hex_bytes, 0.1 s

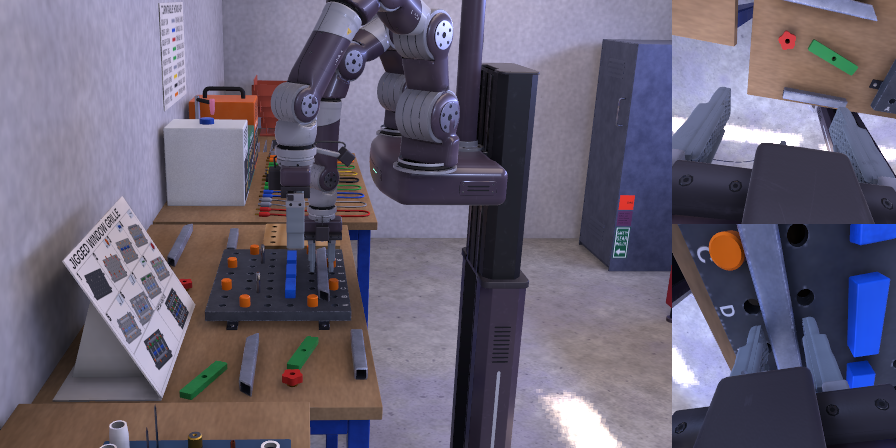R -25 628 1710, 0 100 0, -100 0 -5, 35. L -64 392 1235, 0 100 0, -4 0 100, 94. Base. Camera 692, 0 29 96, 100 -2 0

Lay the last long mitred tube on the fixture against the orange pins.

77485D74C8008008008B9800800800800800800000800800800
